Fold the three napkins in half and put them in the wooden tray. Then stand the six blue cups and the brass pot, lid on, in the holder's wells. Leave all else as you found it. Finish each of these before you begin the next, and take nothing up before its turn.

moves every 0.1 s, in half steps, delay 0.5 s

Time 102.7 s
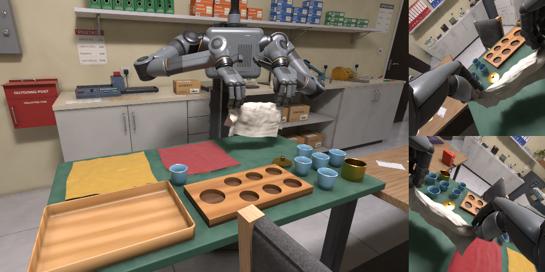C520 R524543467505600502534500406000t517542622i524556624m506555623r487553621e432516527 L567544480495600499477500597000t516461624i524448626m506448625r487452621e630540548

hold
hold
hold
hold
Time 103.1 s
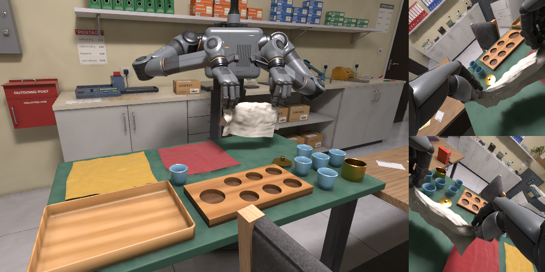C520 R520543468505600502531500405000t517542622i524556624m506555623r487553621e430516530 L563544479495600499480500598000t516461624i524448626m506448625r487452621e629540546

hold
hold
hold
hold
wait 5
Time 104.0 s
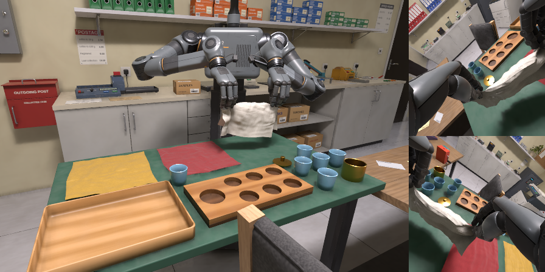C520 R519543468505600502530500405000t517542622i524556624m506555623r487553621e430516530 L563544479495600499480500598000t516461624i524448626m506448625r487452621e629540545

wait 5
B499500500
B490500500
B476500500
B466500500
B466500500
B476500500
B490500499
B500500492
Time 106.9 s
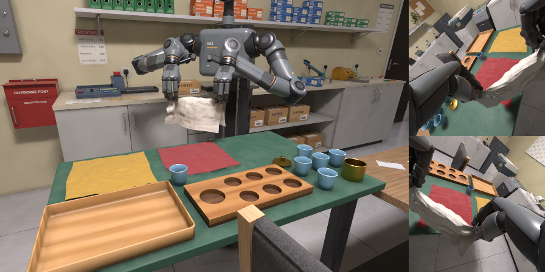C520 R460543505505600499482500402000t517542622i524556624m506555623r487553621e410516605 L503544494495600501529500596000t515460624i524447626m506448625r487452621e590540520

L504500498 B500500459
B500500469
B500500480
R501500497 B500500490
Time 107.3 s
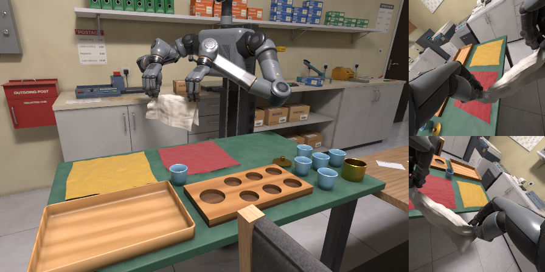C520 R438543523505600498462500408000t517542622i524556624m506555623r487553621e411516631 L479544503495600502548500588000t515460624i524448626m506448625r487452621e570540510

R503500497 L504500498 B502500497
B508500498
R499500498 B516500496
B523500493
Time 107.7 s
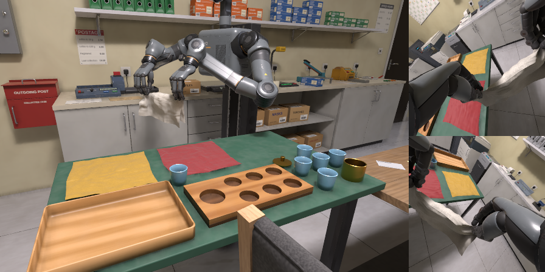C520 R429543534505600497451500413000t517542622i524556624m506555623r487553621e413516643 L467544510496600503558500581000t515460624i524448626m506448625r487452621e559540507

B531499490
B537499488
L497500499 B544499487
B549499487
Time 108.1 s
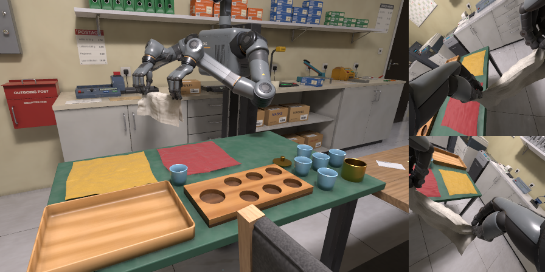C520 R427543534504600497450500414000t517542622i524556624m506555623r487553621e411516641 L464543510495600503559500580000t515460624i524448626m506448625r487452621e556540504

B554499484
B559499482
B562499481
B566499480
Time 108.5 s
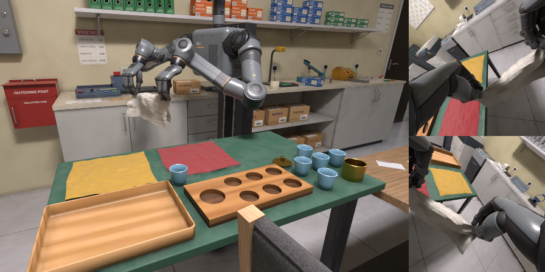C520 R413543528505600497447500415000t517542622i524556624m506555623r487553621e400516635 L450543502496600503562500578000t515460624i524448626m506448625r487452621e540540493

R498500501 B568498479
B570498478
B571498479
B570499481
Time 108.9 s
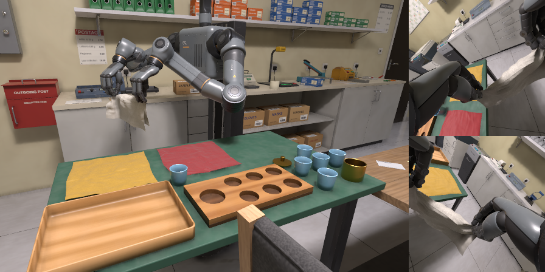C520 R390543518504600497443500418000t517542622i524556624m506555623r487553621e382516626 L425543490496600503566500575000t515460624i524448626m506448625r487452621e514540476

B569499480
B568499479
B566498479
B562499481
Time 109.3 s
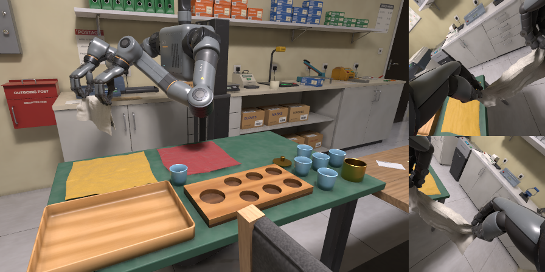C520 R360543508504600497437500422000t517542622i524556624m506555623r487553621e360516616 L394543478496600504571500570000t515460624i524448626m506448625r487452621e481540458

B558499483
B554499484
B549499485
B543499488
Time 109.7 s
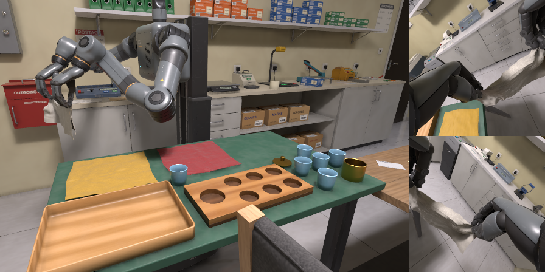C520 R331543500504600497432500426000t517542622i524556624m506555623r487553621e337516608 L362544468496600504575500566000t515460624i524448626m506448625r487452621e448540442

B537499490
R503498501 B530499491
B522500494
B515500497
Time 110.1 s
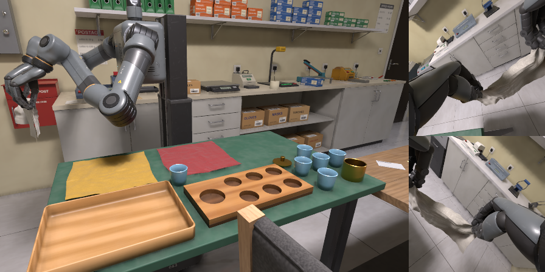C520 R305543495504600496428500430000t517542622i524556624m506555623r487553621e319516602 L335544461497600504579500562000t515460624i524448626m506448625r487452621e421540431

B508500498
B502500499
B500500504
B500500511
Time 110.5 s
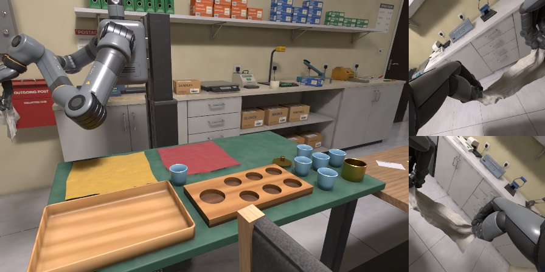C520 R290544492504600496426500433000t517542622i524556624m506555623r487553621e308516599 L318544457497600504581500559000t515460624i524448626m506448625r487452621e406540425

B500500520
B500500527
R501500497 B500500533
L504500498 B500500539
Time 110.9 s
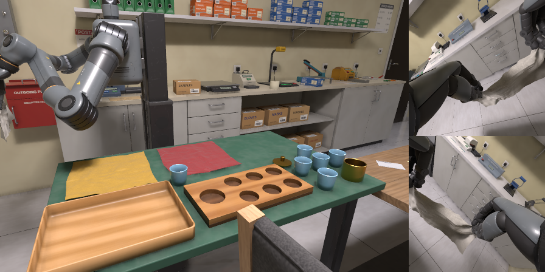C520 R287543491504600496426500433000t517542622i524556624m506555623r487553621e306516598 L316544456497600504581500559000t515460624i524448626m506448625r487452621e404540424

B500500545
B500500551
R501500497 L501500497 B500500556
B500500561
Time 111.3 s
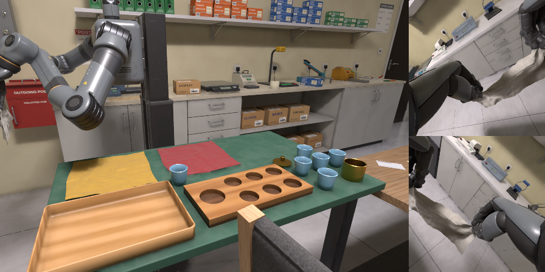C520 R290543483504600496431500428000t517542622i524556624m506555623r487553621e302516590 L321544450497600504577500564000t515460624i524448626m506448625r487452621e413540424

B500500566
B500500569
B500500573
B500500576
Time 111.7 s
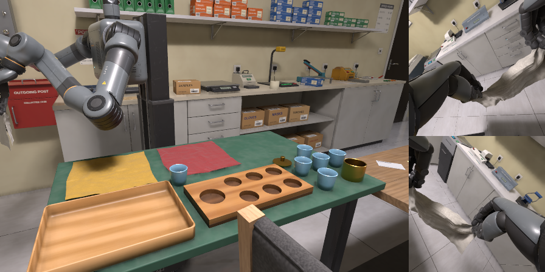C520 R299543466505600497442500419000t517542622i524556624m506555623r487553621e294516572 L335544438496600503567500574000t515460624i524448626m506448625r487452621e430540425

B500500580
B500500582
B501500583
B501500584
